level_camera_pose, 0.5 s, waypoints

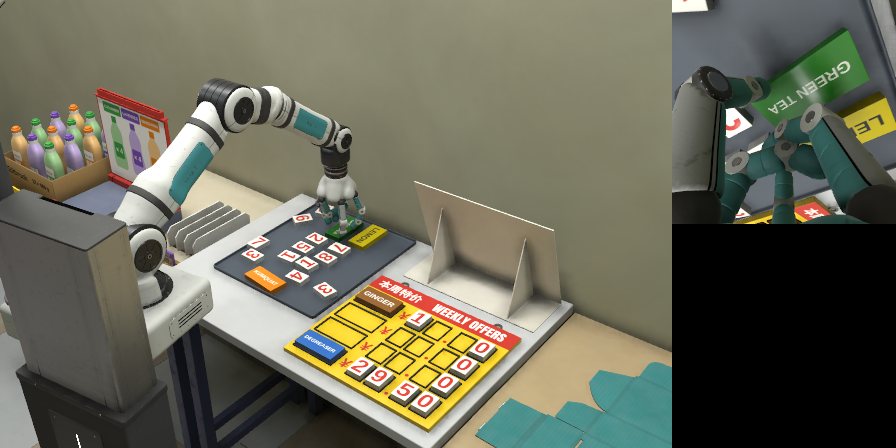R -34 1131 1855, 0 100 0, 76 0 -65, 57, tips 0 -32 147, -14 4 118, 23 31 146, -22 31 147, 20 7 91. Base. Camera 1173, -2 52 85, 100 4 0
R491783714500600500576500435057t500500500i500500500m500500500r500500500l500500500 B500500500

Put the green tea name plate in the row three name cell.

R491786714500600500576500435057i497502496l500499502 B500499500
